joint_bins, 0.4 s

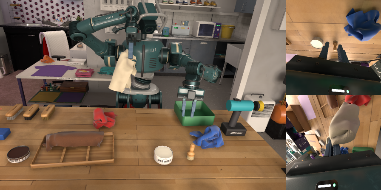R joints 124 27 -79 102 96 -102 -14, 437 -73 372, 50 -1 -86, -86 0 -50, 3. L joints 82 33 -64 80 71 -97 31, 592 197 158, 25 -4 -97, 18 98 0, 29. Torso joints 396. Base. Camera 1352 -55 604, -90 5 -43, 3 100 6

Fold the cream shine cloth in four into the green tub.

128 127 128 128 128 128 128 0 128 128 128 128 128 128 128 66 128 128 132 128
